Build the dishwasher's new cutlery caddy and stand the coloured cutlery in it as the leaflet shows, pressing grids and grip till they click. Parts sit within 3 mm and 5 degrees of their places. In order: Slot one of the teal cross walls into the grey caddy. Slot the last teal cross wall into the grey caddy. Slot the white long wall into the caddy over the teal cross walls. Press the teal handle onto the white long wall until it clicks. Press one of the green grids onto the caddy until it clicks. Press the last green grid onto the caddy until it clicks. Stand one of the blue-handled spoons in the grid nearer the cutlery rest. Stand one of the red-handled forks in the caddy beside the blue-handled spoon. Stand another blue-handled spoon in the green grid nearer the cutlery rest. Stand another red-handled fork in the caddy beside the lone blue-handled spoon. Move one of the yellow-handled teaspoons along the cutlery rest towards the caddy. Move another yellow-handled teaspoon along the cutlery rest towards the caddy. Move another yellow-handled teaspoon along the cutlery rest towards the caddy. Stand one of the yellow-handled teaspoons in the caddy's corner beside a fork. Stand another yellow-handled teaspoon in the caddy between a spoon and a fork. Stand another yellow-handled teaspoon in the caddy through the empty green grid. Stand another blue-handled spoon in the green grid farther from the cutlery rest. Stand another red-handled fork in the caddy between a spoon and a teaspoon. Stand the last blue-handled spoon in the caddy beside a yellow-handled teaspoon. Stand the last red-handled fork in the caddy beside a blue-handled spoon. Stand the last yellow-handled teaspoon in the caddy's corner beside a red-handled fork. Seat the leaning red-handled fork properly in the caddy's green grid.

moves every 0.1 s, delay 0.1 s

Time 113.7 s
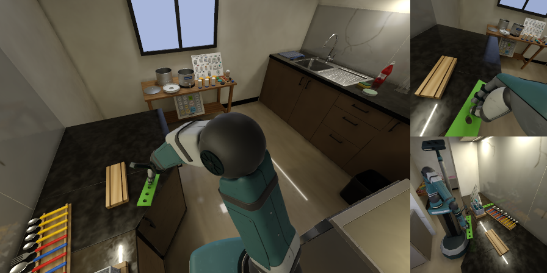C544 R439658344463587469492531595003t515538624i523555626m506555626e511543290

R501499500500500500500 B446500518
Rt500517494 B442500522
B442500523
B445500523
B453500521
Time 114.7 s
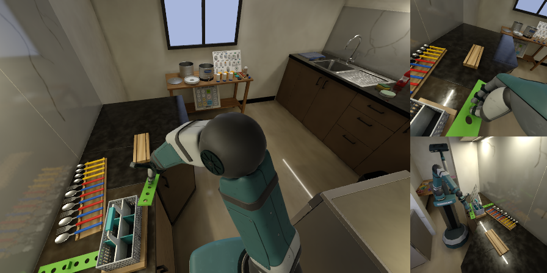C544 R439658344463587468492531595003t515538624i523555625m506555626e510543289

R499499496 B472500530
B475500524
B488500512
R501501505
hold
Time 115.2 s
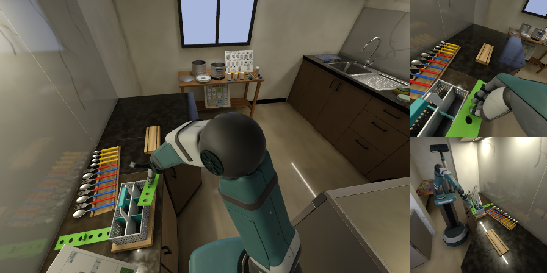C544 R439658344463587468492531595003t515538624i523555625m506555626e510543289

hold
hold
hold
hold
R496496489501498501500
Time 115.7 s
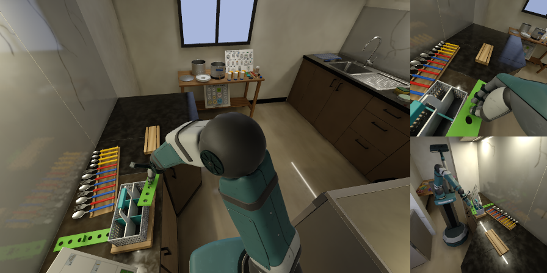C544 R439658344463587469492531595003t515538624i523555625m506555626e510543290

R493490478501497503500
R491485470501496504500
R490483467501495504500
R487490469501494503500
R484499474501495503500
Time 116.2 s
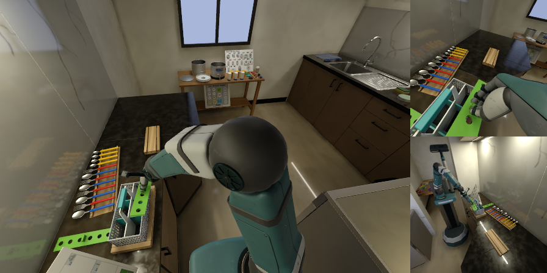C543 R434652330460586468482527595003t515538624i523555625m506555626e514539282

R485506484500497502500
R489509492500498500500
R494506496500499500500
hold
hold
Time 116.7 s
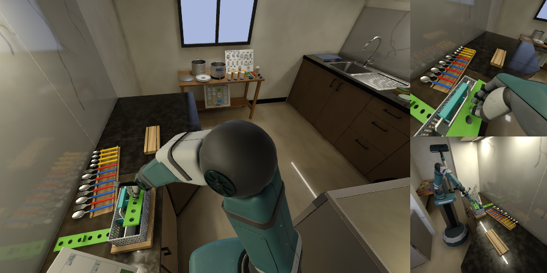C543 R429654325460585466479527594003t515538624i523555625m506555626e511540282

R500500500500500500500
hold
hold
hold
R496503500499501500500
R492506501497503500500
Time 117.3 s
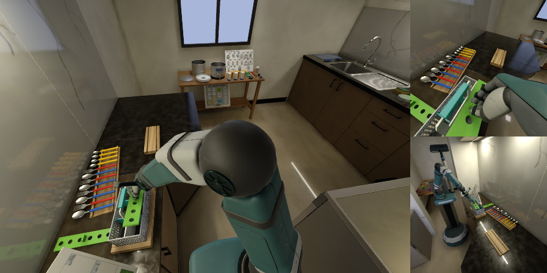C543 R429655325460585466479527594003t515538624i523555625m506555626e510541282

R494507501
R498507500
R500506500
R501505500
R501503501
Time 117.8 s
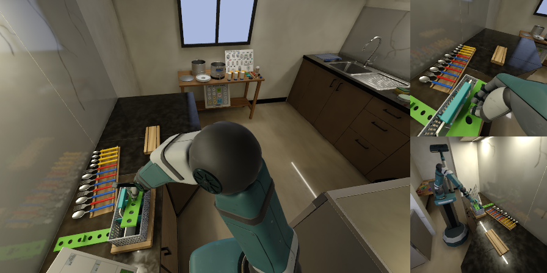C543 R426658325459584465481529594003t515538624i523555625m506555626e507542284

R502501501500501500500
R501499501499502500500t499516494i499490496m500490494
R500500501
R499502500499501500500
R499504500
